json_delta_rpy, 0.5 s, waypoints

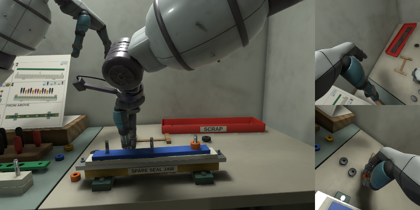R 612 172 40, 0 -1 -100, 82 58 -1, 12, tips 21 41 153, 34 75 154, 9 72 154. L 677 360 312, 0 0 -100, -100 0 0, 119, tips 21 14 152, 30 -130 154, 6 -130 154. Base. Camera 231 -173 242, 83 53 -17, 53 -85 -3

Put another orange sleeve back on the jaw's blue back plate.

{"right": {"position": {"x": -5.7, "y": -18.5, "z": 84.8}, "rotation": {"roll": 0.0, "pitch": 0.1, "yaw": 0.0}, "grip": 0.01, "thumb": {"thumb_x": 0.8, "thumb_y": 11.1, "thumb_z": -3.0}, "index": {"index_x": -1.2, "index_y": -5.4, "index_z": -1.8}, "middle": {"middle_x": -0.4, "middle_y": -5.5, "middle_z": -2.2}}, "left": {"position": {"x": -0.5, "y": -0.1, "z": 0.2}}, "base": {"forward": -0.1, "left": -0.2, "turn_left": 0.0}}
